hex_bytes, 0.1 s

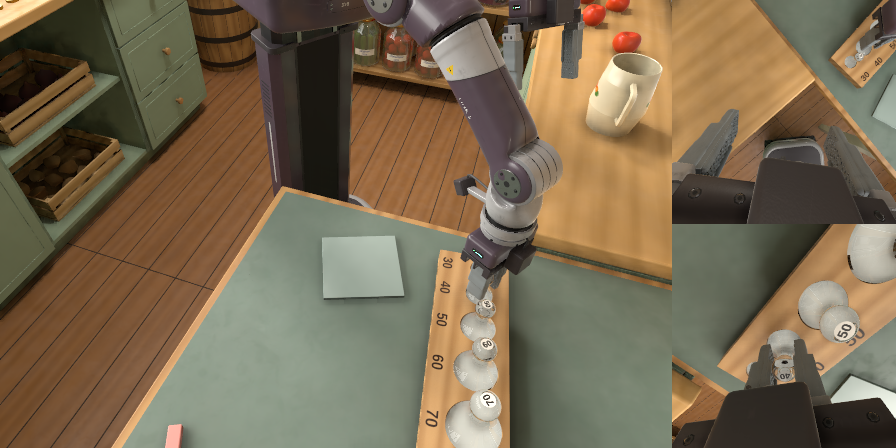R 226 606 448, 0 100 1, -79 1 -62, 23. L 331 410 714, 14 91 -40, -94 0 -33, 94. Camera 657, 0 73 69, 100 0 0

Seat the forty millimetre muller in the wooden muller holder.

8077F77FF8008008009E9800801800800800800000
